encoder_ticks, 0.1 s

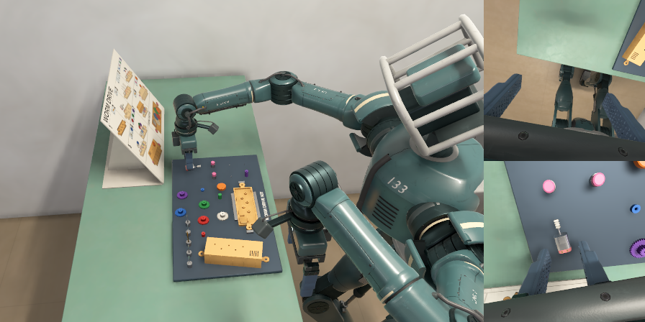R joints 82 49 -87 59 -92 84 4, 564 -417 52, 0 1 -100, -11 99 1, 39. L joints 131 51 -97 111 -57 103 -117, 359 208 327, 0 0 -100, 0 -100 0, 110. Torso joints 344. Base. Camera 544 720 1047, -10 -74 -66, -99 11 2
2982,2608,1053,2721,998,3005,2090,39,3537,2628,940,3315,1401,3222,712,110,344,0,0,2048

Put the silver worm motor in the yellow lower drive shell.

2973,2611,1050,2726,995,2995,2078,32,3537,2627,940,3314,1401,3222,712,110,344,0,0,2048
